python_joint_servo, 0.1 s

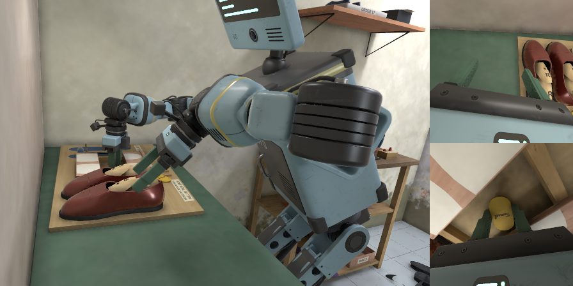R joints 99 32 -70 84 -108 96 64, 580 -200 26, 1 0 -100, -29 -96 0, 40. L joints 140 59 -108 139 -126 77 87, 491 232 169, 67 1 -74, 2 -100 0, 87. Torso joints 371. Base. Camera 485 849 423, -23 -94 -26, -97 21 11
right.servo_j([1.734, 0.566, -1.225, 1.468, -1.889, 1.681, 1.124])
right.gripper.move(0.040)
left.servo_j([2.445, 1.024, -1.879, 2.422, -2.193, 1.342, 1.525])
left.gripper.move(0.087)
torso.move(0.371)
base.move(0.000, 0.000, 0.000)

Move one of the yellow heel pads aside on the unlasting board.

right.servo_j([1.739, 0.562, -1.224, 1.458, -1.888, 1.683, 1.118])
right.gripper.move(0.038)
